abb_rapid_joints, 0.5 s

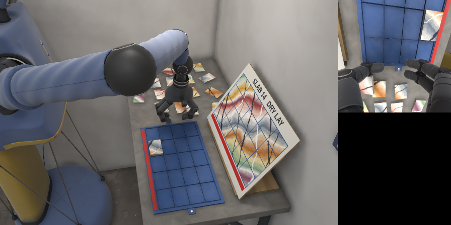R joints 121 33 -121 117 -69 22 -14, 650 -153 893, -10 -2 -99, -99 -8 10, 48, tips 0 -36 159, 15 35 160, -15 34 160. Torso joints 556. Base. Camera 539 -1137 1810, 6 74 -66, 100 -10 -1
MoveAbsJ [121.0,32.7,-120.6,117.3,-69.1,22.5,-14.1], vmax, fine, tool0;
g_MoveTo 47.9;
Set_thumb [0.0,-35.9,158.5];
Set_index [15.2,34.7,160.0];
Set_middle [-15.2,34.4,160.2];
Set_torso [555.6];
Set_base [0.0,0.0,0.0];

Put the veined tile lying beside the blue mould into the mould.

MoveAbsJ [117.2,21.3,-119.6,101.6,-70.4,30.2,-18.2], vmax, fine, tool0;
g_MoveTo 48.2;
Set_thumb [0.0,-35.9,158.4];
Set_index [15.2,35.1,160.6];
Set_middle [-15.2,35.1,160.6];
Set_base [0.0,0.1,0.0];
